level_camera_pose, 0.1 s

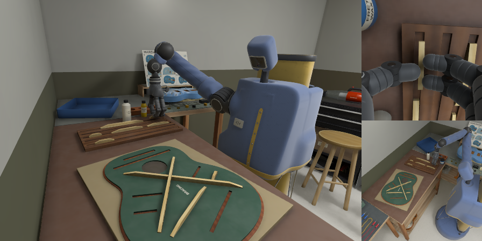R -123 344 1048, 3 100 -5, 55 -6 -84, 2, tips 0 -13 158, 15 11 160, -15 11 159. Base. Camera 377, 1 33 94, 100 -3 0
R469586512503600495555494416002t500500500i500500500m500500500 B500500500

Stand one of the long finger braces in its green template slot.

R472581505504600496558494418000t500508496i500493497m500494497
